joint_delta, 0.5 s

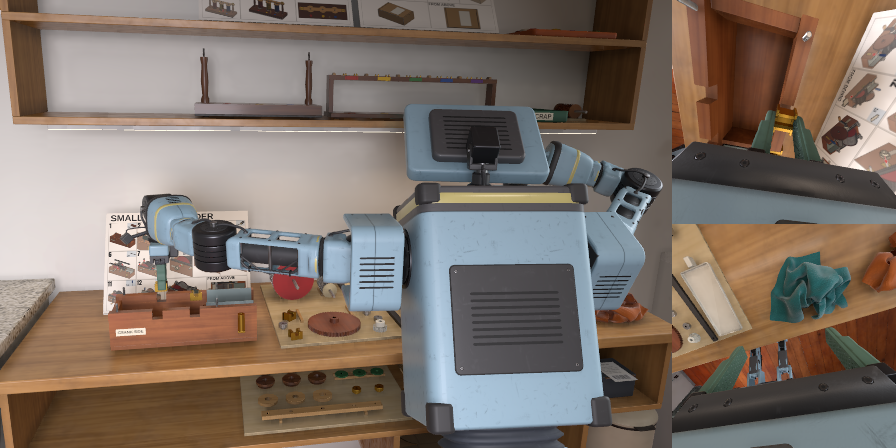R joints 139 49 -84 119 -63 103 -106, 381 -204 280, 0 0 -100, 0 -100 0, 110. L joints 114 78 -81 51 85 -96 -112, 411 740 129, 0 0 -100, 99 10 0, 25. Torso joints 429. Base. Camera -1065 449 654, 96 -11 -24, -11 -99 2

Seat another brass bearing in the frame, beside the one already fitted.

L485495499489511513490475 B500500500
